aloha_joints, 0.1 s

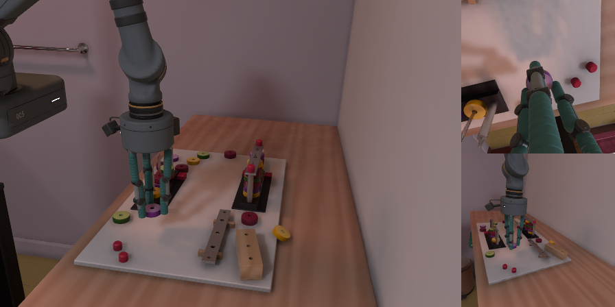R joints 50 -64 38 129 -4 14 -18, 447 -48 77, 1 0 -100, 50 -87 0, 36. Torso joints 891. Base. Camera 722 -754 504, -15 91 -38, 98 17 3
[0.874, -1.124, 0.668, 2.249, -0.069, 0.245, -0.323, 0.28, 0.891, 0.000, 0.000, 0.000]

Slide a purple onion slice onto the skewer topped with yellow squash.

[0.791, -1.146, 0.516, 2.278, -0.101, 0.395, -0.261, 0.25, 0.891, 0.000, 0.000, 0.000]
